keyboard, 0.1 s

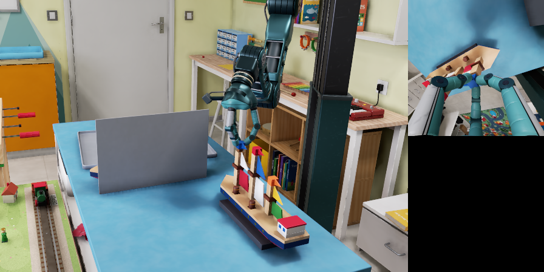R 115 426 1166, 5 99 -16, 59 10 80, 13, tips 0 -17 151, 8 4 149, -16 9 152. Base. Camera 624, 1 34 94, 100 -3 0

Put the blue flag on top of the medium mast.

> x13 middle 1 0 0
